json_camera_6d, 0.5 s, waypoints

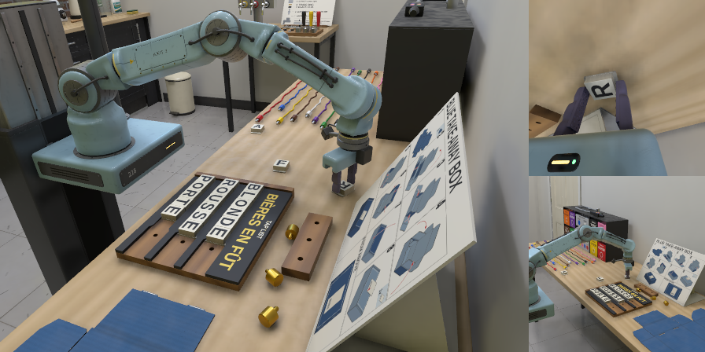R 198 8 883, 4 87 50, 76 -35 55, 42. Base. Camera 473, -4 -87 -49
{"arm": {"position": [0.198, 0.008, 0.883], "rotation": [-0.652, -0.355, 0.669, 0.757, -0.352, 0.551], "gripper": 0.042}, "base": [0.000, 0.000, 0.000]}

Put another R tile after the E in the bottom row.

{"arm": {"position": [0.198, 0.008, 0.883], "rotation": [-0.651, -0.355, 0.671, 0.758, -0.353, 0.549], "gripper": 0.000}, "base": [0.000, -0.001, -0.001]}
